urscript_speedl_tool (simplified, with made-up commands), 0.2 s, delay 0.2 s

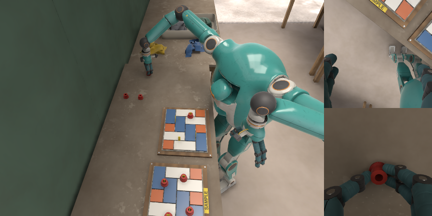R -151 970 1311, 0 100 0, 42 0 -91, 17, tips 0 -18 145, 12 15 146, -12 17 147. L 279 711 462, 0 100 0, -46 0 89, 126, tips 0 75 145, 12 -74 147, -12 -74 147. Base. Camera 995, -4 72 69, 100 5 0

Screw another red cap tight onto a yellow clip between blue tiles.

right: speedl(in_tool([-0.009, 0.079, -0.120, 0.01, -0.03, -0.41]), a=5)
right: rq_move(250)
right: set_thumb([0.000, 0.000, 0.000])
right: set_index([0.000, 0.000, 0.000])
right: set_middle([0.000, 0.000, 0.000])
left: speedl(in_tool([0.000, 0.000, 0.000, 0.00, 0.00, 0.00]), a=5)
left: rq_move(0)
left: set_thumb([0.000, 0.000, 0.000])
left: set_index([0.000, 0.000, 0.000])
left: set_middle([0.000, 0.000, 0.000])
set_base([0.000, 0.000, 0.00])
